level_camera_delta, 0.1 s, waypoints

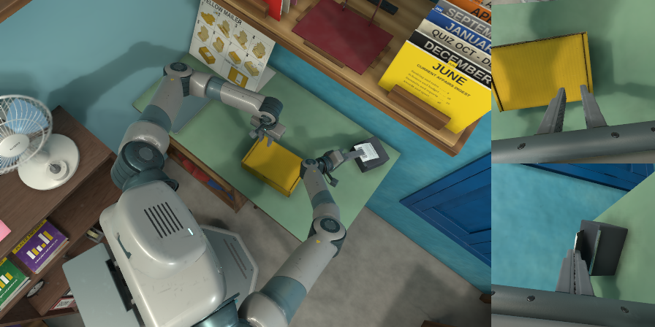R 477 1243 506, 89 26 38, -24 96 -11, 0. L 86 1222 550, 0 100 0, -82 0 57, 28. Base. Camera 1369, 0 94 35, 100 0 0

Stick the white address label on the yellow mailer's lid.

R420470490500486500500 L500501500500500500500 B500500500
